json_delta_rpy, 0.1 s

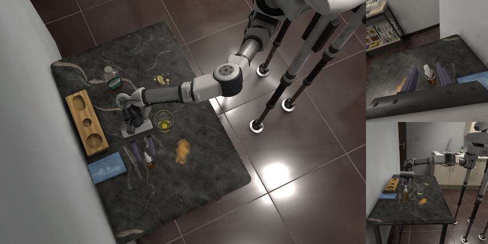R 898 203 900, 13 80 -59, 98 -18 -2, 45. Base. Camera 951 525 2102, -19 -28 -94, -86 51 2

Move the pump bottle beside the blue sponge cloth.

{"arm": {"position": {"x": 0.3, "y": 1.4, "z": -2.1}}}
